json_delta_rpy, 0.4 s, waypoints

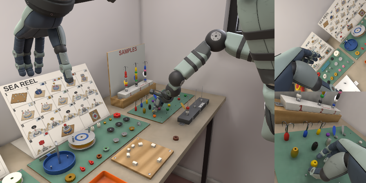R 629 -154 802, 37 21 -90, 51 -86 1, 14, tips 13 20 104, 13 58 105, 6 36 62, -8 34 56. L 435 504 1198, -1 0 -100, -100 0 1, 81, tips 13 10 103, 18 -89 104, 3 -89 105, -11 -90 102. Base. Camera 107 697 1294, 56 -75 -36, -81 -59 -3

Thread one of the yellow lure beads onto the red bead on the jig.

{"right": {"position": {"x": 0.1, "y": 0.4, "z": -5.7}, "grip": 0.10, "thumb": {"thumb_x": 0.0, "thumb_y": 4.0, "thumb_z": 0.0}, "index": {"index_x": 0.0, "index_y": -5.1, "index_z": 0.0}, "middle": {"middle_x": 0.0, "middle_y": -0.1, "middle_z": 0.0}, "ring": {"ring_x": 0.0, "ring_y": 0.0, "ring_z": -0.2}}, "left": {"position": {"x": -0.1, "y": 0.0, "z": 0.0}}, "base": {"forward": 0.2, "left": 0.1, "turn_left": 0.0}}
